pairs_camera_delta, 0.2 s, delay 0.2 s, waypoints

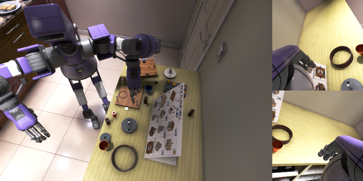R -411 152 627, -1 55 83, 67 62 -40, 96, tips 15 -12 123, 21 106 124, 4 106 125, -13 107 122. L -21 5 740, -1 55 84, -14 -83 54, 71, tips 15 12 123, 15 -104 124, 6 -44 75, -10 -41 66. Base. Camera 1786, 1 -55 -83

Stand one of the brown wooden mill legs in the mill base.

R: position x=+0 y=+0 z=+0 thumb thumb_x=+0 thumb_y=+0 thumb_z=+0 index index_x=+0 index_y=+0 index_z=+0 middle middle_x=+0 middle_y=+0 middle_z=+0 ring ring_x=+0 ring_y=+0 ring_z=+0 | L: position x=+43 y=-4 z=+3 rotation rx=-2.4 ry=-4.7 rz=-1.8 grip=-24 thumb thumb_x=+0 thumb_y=-15 thumb_z=+1 index index_x=+0 index_y=+19 index_z=+1 middle middle_x=+0 middle_y=+1 middle_z=+1 ring ring_x=+0 ring_y=+0 ring_z=+0 | base forward=+0 left=+0 turn_left=+0.0
